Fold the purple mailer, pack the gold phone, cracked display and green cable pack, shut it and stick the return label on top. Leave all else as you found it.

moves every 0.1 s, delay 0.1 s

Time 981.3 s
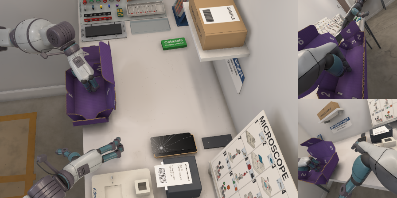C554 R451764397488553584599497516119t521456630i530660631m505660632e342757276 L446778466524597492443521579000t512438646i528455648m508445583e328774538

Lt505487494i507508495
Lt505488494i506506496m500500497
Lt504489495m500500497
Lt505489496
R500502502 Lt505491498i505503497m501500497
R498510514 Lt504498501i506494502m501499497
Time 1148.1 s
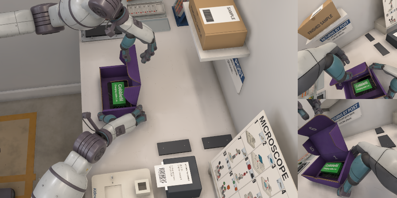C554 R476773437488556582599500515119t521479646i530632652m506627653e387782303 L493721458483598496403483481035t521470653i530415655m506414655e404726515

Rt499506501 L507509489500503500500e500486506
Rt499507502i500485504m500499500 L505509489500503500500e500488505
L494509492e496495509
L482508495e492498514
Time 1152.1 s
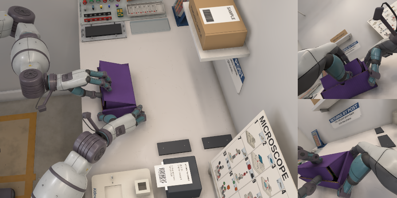C554 R476773437488556582599500515119t521477645i530630653m506626654e387782303 L460757449570570513431572487034t522469653i530415655m506414655e361756545

Rt503504503i500490503 L499505503499500507500t499503500i500498500m500499500
R499499498t499501501i500497501 L494507504498500515500t498507500i500495500m500495500
R499494489t500500499i500501500m500501500 L492507504497500519500t499511500i500491500m500492500e507488504
R500487477499499500500t499500499 L491508503497500518500t500512500i500488499m500489499e507488503
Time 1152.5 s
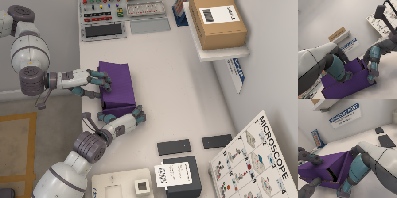C554 R476773437488556582599500515119t522476646i530630653m506626654e387782303 L459758450563577512425564486039t521471653i530412655m506412655e362755545

R501477468495499498500t500500499i500500499m500502500 L492507502498500514500i500489499m500490499
R500470465490499495500t500499499i500501499m500502500 L494506500499500509500t501504500i500494499
R499466466486499493500t497496498i500507496m500506499 L496506499499500507500i500499500m499497500
R498464468484499491500t499493497i500511494m500512495 L497506499499500506500i500502500m499500500
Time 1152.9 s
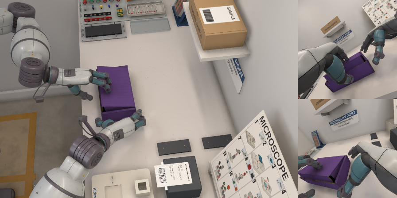C554 R476765425489562578599497516119t521475644i530631652m506627654e388775294 L454762450547588509413547484063t521482653i530399654m506398654e363752546

R493466472481500488500t501489494i500512492m500513492e513465476 L498506500499500505500i500503500m499502500
R487471478479501485500i500510493m500512492 L499505500499500504500t500499500i500503500m500504500
R482475485479503482500t502496497m500511493 L499505500499500504500i500503500m500505500
R481479491480504481500 L499505500499500504500i500503501m500506501
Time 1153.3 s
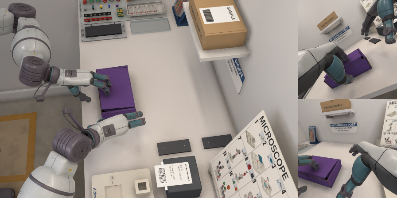C554 R474752412503581559597484517119t521464639i530644644m506641647e393761284 L453764450540591507410541484064t521482653i530400654m505397654e364752545

R481482493480506482500t500500501 L500506501
R481483493480507482500t500502502 L501507501i500501500m500506500
R480483493481509481500t500503502
R481484494483509482500 L500503500m501505499
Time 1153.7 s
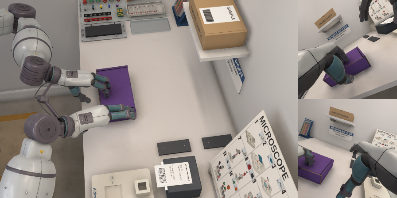C554 R467744407531590532591463517119t521464639i530647642m505648643e397756284 L453766450537593507409538483060t521482653i530403655m505401655e364752545

R488491497489506489500t500503501e510495507 Li500499500
R496497499 L500502500
hold
hold
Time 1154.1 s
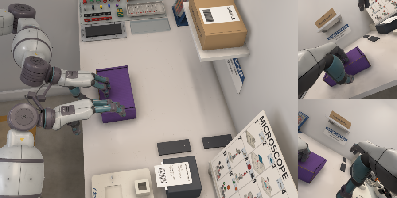C554 R462739404549586514585449516119t522468641i530647642m505648643e400754286 L453767450538592507409538483060t521482653i530403655m506401655e364752545

Lm500505500
hold
R503501498t500502501i500497502m500498502 L500500500m500506499
R515504483500501498500t500505503i500494504m500494504 L500494500e504494501
R528507467499502496500t500509505i500491506m500491506 L500485502
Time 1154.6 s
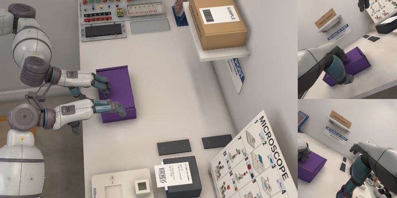C554 R463739404548586514585450516119t522469641i530647643m505648643e400754286 L453766450537592507409538483059t521482653i530402655m506402655e364752545

R534508457499503495500t500511507i500489507m500489507 L498479510499500501500m500499500
R534509456499503495500i500489507m500489507e474488466 L494478522m500496501
R534508458500503495500i500489506m500489505e475487469 L491482535498501502500
R534508460500503495500t500503502i500489504m500489503e477489474 L490485545498501503500
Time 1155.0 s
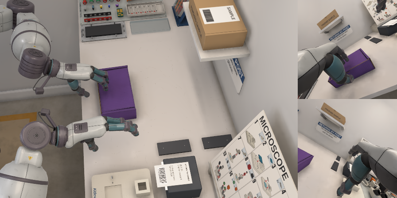C554 R476743387554584511583445514119t521480648i530635650m506636651e391750273 L452759455536593506409537483058t521482653i530402655m506405654e362747549

R534511460500502494500t500505503i500488502m500489501e477493478 L489487548498501503500m500499500
R534516463500502491500t500508504i500490501m500490501e478500484 L488488548498501503500m500499500
R531528475501502486500t500510503i500491500m500490500e478517494 L489488547497500503500
R526536488502501483500t500511502i500491500m500490500e479532505 L489487548497500503500
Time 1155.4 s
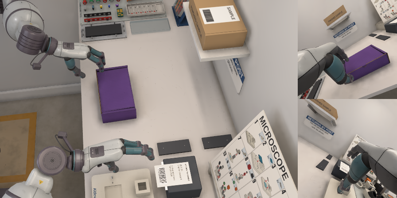C554 R491747371561578509578438511116t521485651i530621655m506623654e381747264 L447753474533595503407533483059t521481653i530402655m506403655e344735564

R514528498501501488500t500512501i500490500m500489500e486528507 L489488549498501503500
R504511500500501494500t500511500i500490500m500489500 L489487548498501502500
Rt499498500i500489500m500489500 L489487548497500502500
R501499500500500499500i500489500m500489500 L490489544497500503500
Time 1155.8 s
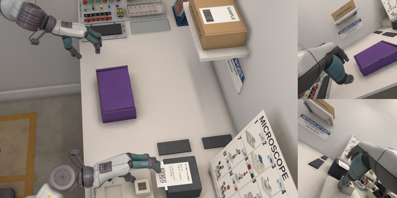C554 R499757368573567510567426509093t524495654i529609655m506610654e375756265 L442747495529596499406529483059t521481653i530402655m506402655e322720574

Ri500489500m500489500 L494493528
Ri500489500m500489500
Ri500489500m500489500
Ri500489500m500489500
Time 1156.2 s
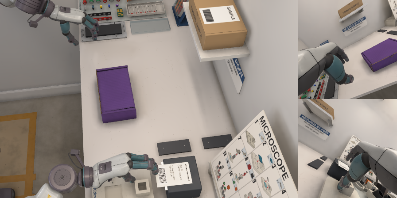C554 R499756367574567510566426508085t524491653i529595655m506596654e375756265 L439744507527596496405526482059t521481653i530402655m506402655e310710577

Ri500489500m500488500 L500500500
Rt498505501i500498500m500501500
Rt498517502i500494498m500499499
Rt499529502i500488496m500496498
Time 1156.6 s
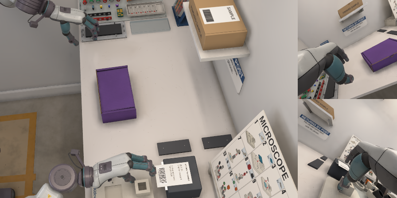C554 R499757368574567510566426508073t523490653i529583655m506584654e375756265 L439744507527596496405526482059t521481653i530402655m506402655e310711577

R501500500t499537501i500482494m500490497
Rt498528499i500486495
Rt500519497i500489497m500492498
Rt501523492i500493499m500491499
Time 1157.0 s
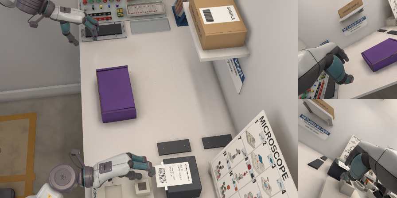C554 R499757368574567510566426508027t523525655i529568649m506578652e375757265 L439744507527596496405526482059t521481653i530402655m506402655e310711577

Rt501519493
Rt498499501i500517507m500506504
Rt498494503i500515505m500508503
Rt498492504i500515505m500509503
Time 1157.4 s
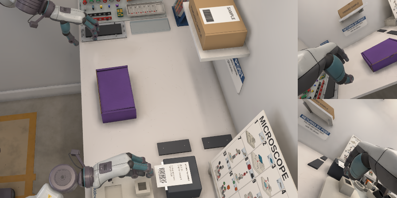C554 R499757368574567510566426509003t523544649i529564650m506571652e375757265 L439744507527596496405526482059t521481653i530402655m506402655e310711577

Rm500503501
hold
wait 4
L499500500
hold
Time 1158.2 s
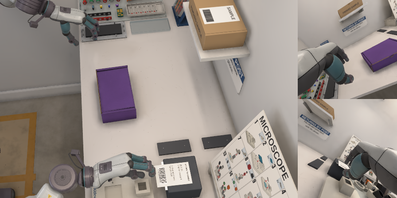C554 R499757368574567510566426509023t521536653i529579655m506580655e375757265 L439744507527596496405526482059t521481653i530402655m506402655e310711577

hold
hold
R510503501
R519506502
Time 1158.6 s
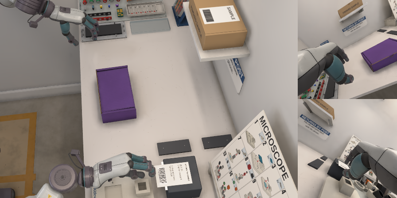C554 R499757368574567510566426509023t521536653i529579655m506580655e375757265 L439744507527596496405526482059t521481653i530402655m506402655e310710577

R521507502
R517505502
R515502502
R514500501e508499506
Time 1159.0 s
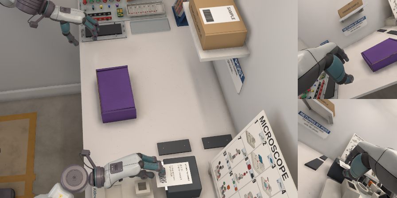C554 R507759369574567510566426509023t521536653i529579655m506580655e379759269 L439744507527596496405526482059t521481653i530402655m506402655e310711577

R509500501
hold
hold
hold
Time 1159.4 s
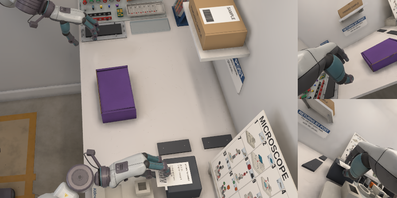C554 R511759369574567510566426509023t521536653i529579655m506580655e381759271 L439744507527596496405526482059t521481653i530402655m506402655e310710577

Rt500503500i500497500m500498500
Rt500506500i500494500m500495500
Rt500506500i500494500m500495500
Rt500506500i500493500m500494500
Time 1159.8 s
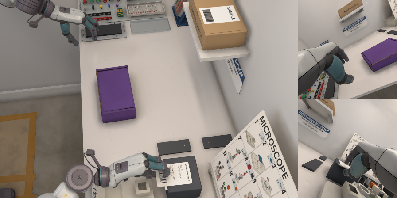C554 R511759369574567510566426509016t521540653i529576655m506577655e381759271 L439744507527596496405526482059t521481653i530402655m506402655e310710577

Rt500505500i500493500m500494500
Rt500505500i500493500m500494500
Rt500505500i500493500m500494500
Rt500505500m500494500
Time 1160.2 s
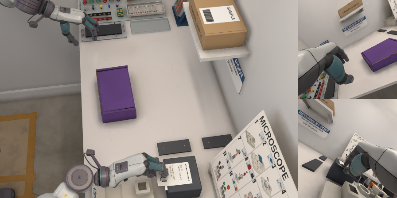C554 R511759369574567510566426509003t521546654i529568655m506570655e381759271 L439744507527596496405526482059t521481653i530402655m506402655e310710577

Rt500503499i500496498m500499499
Rt501508497i500493497m500499498
R501501500t501513495i500490495m500497497
Rt502514495i500488495
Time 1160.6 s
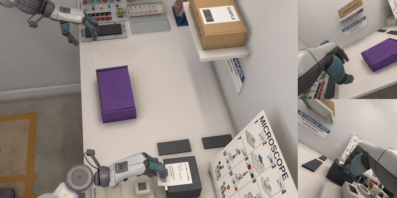C554 R511759369574567510566426509000t521548653i530567655m506568654e381759271 L439744507527596496405526482059t521481653i530402655m506402655e310710577

Rt501512496
hold
hold
hold
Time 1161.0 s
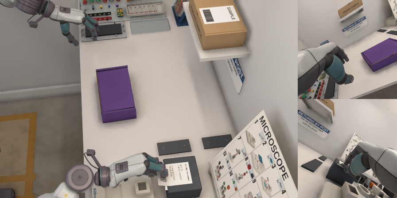C554 R511759369574567510566425509000t522549653i531567655m505567654e381759271 L439744507527596496405526482059t521481653i530402655m506402655e310710577

Rm501497499
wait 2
R499494500
R498487500
R496478500
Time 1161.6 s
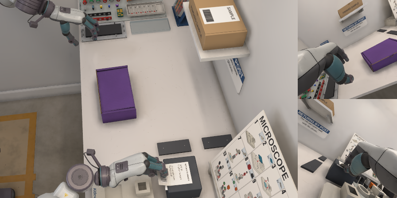C554 R511758369574567510566425509000t522550652i531566655m506567654e381759271 L439744507527596496405526482059t521481653i530402655m506402655e310710577

R495471500
R496465499e508482494
R496462499t502507497i499493497e509480494
R495461501t502505498i499494498m500499499e510481495
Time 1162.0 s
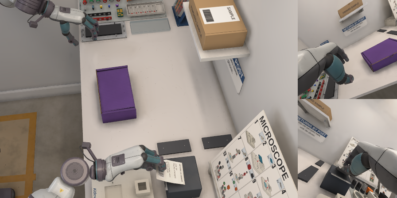C554 R509745369574567509566425509000t521551652i530564654m506566654e383754269 L439744507527596496405526482059t521481653i530402655m506402655e310710577

R491463507
R486472520i499495498
R481482535500499500500
R478493544t503507498m500499500e519511524
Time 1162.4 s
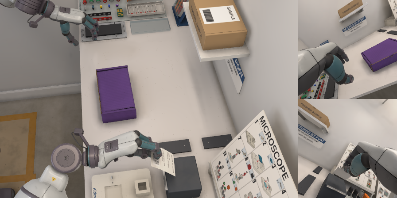C554 R504731374574567510566426509000t521550652i530563654m506566653e388748270 L438744507527596496405526482059t521481653i530402655m506402655e310711577

R477497547500499500500t503506498e519513527
R476499548t503507498e520515532
R476500548500499500500t503506498e519516535
R476500548500498500500e519515537
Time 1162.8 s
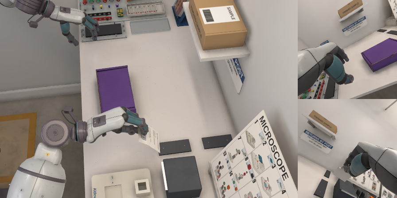C554 R494730394574567511566426510000t521550652i529564654m506566653e396754282 L439744507527596496405526482059t521481653i530402655m506402655e310710577

R476499548e519514538
R476499548e519514541
R476500548500499501500e517513543
R476500548500498501500e516512544
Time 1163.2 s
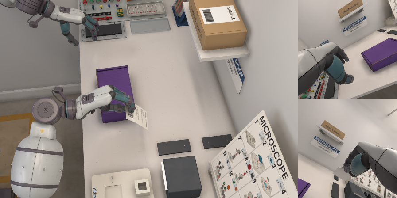C554 R483729415573567512566426511000t521549652i529564654m506566653e404760298 L439744507527596496405526482059t521481653i530402655m506402655e310710577

R477499547e515510545
R479502548499499500500e513510547
R482505550t504507498e511509549
R485509551500499500500e509509549
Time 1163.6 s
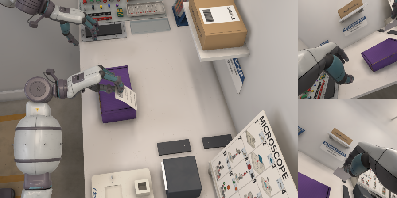C554 R474730435573567513566426513000t521549652i529564654m506566653e411765318 L439744507527596496405526482059t521481653i530402655m506402655e310710577

R488511551e506509548
R490513551t504509498i500493498e504508548
R491512547t504507498i500494498e502506544
R494508530e500504527
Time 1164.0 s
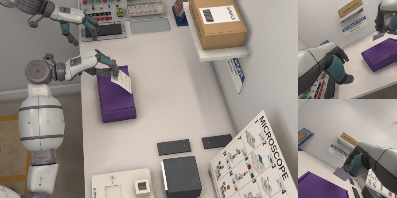C554 R469734457573567514566426513000t521550652i530564654m506566654e414769339 L439744507527596496405526482059t521481653i530402655m506402655e310710577

Rt504508497i499493497
Rt504510497m500498499
Rt504507498i500495498m500499500
Ri500495498
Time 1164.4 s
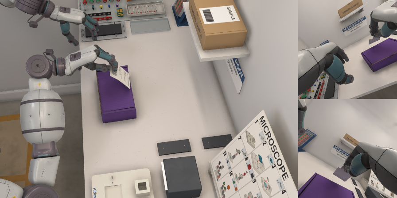C554 R468735462573567514566426513000t521550652i529564654m506566653e414770346 L439744507527596496405526482059t521481653i530402655m506402655e310710577

L500500501
R500504499
R500512496
R500518493
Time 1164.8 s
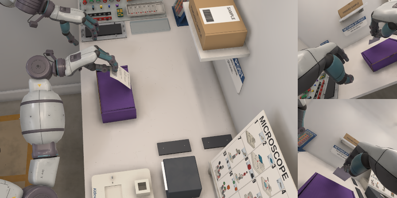C554 R468737462573567514566426513000t521550652i530564654m506566654e414770345 L439744507527596496405526482059t521481653i530402655m506402655e309710577

R499519493e493507487
R496518494e493507489
R491517496e492508492
R487516497e492509495
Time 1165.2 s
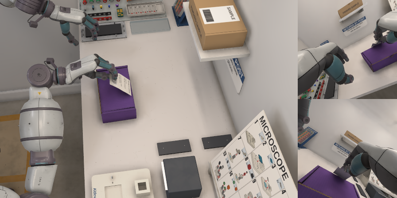C554 R466745459573567514566426513000t521550652i530564654m506566654e410773340 L439744507527596496405526482059t521481653i530402655m506402655e309710577

R487516497e492509495
R488517498e491509495
R491517498e491508495
R492519498e491509495
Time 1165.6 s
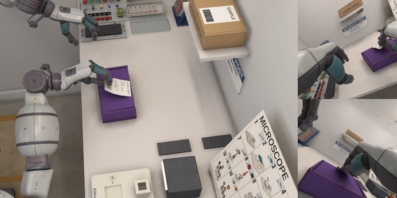C554 R461751458573567514566426513000t521550652i530564654m506566654e407777338 L439744507527596496405526482059t521481653i530402655m506402655e309710577

R494520499e491509495
R496515500e494506497
R498507500
Rt505507498i499493497m500499499
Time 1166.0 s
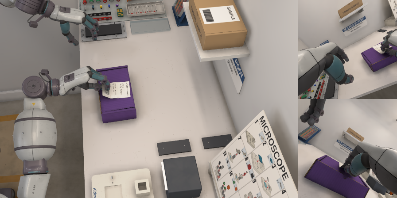C554 R459758457573567514566426513000t521550652i530565654m506566654e403781336 L438744507527596496405526482059t521481653i530402655m506402655e310710577

Rt505506498
hold
R503500501499500504500t502503499i500497499
R506498501498501511500t500501500i501500500m500500501
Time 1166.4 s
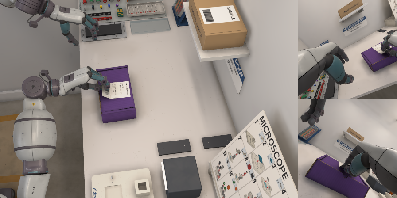C554 R459758457573567514566426513000t522549652i529564654m506566653e403781336 L439744507527596496405526482059t521481653i530402655m506402655e310710577

R509496502496501520500t500499500i500501500m500501500e512490520
R511497502495500529500i500501500m500502500e516486527
R513498503494500533500t500499500i500501500m500502500e517484533
R513501502493500534500t500498500i500502500m500502500e518481535
